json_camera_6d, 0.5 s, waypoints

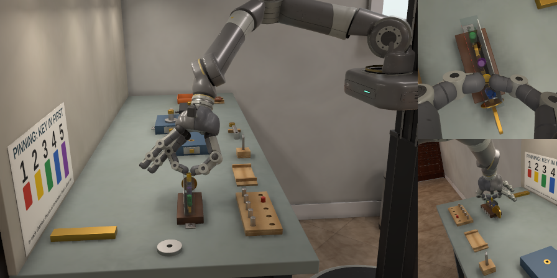R -51 87 1106, -18 96 -23, -96 -12 26, 4, tips 0 -15 158, 30 111 168, 0 12 161, -30 111 167. Base. Camera 504, -3 -95 -30
{"arm": {"position": [-0.051, 0.087, 1.106], "rotation": [-0.221, -0.263, -0.939, -0.958, -0.121, 0.259], "gripper": 0.004, "thumb": [0.000, -0.015, 0.158], "index": [0.030, 0.111, 0.168], "middle": [0.000, 0.012, 0.161], "ring": [-0.030, 0.111, 0.167]}, "base": [0.000, 0.000, 0.000]}

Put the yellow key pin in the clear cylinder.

{"arm": {"position": [-0.038, 0.078, 1.102], "rotation": [-0.221, -0.263, -0.939, -0.958, -0.121, 0.259], "gripper": 0.008, "thumb": [0.000, -0.018, 0.158], "index": [0.030, 0.110, 0.168], "middle": [0.000, 0.015, 0.161], "ring": [-0.030, 0.111, 0.167]}, "base": [0.000, 0.000, 0.000]}
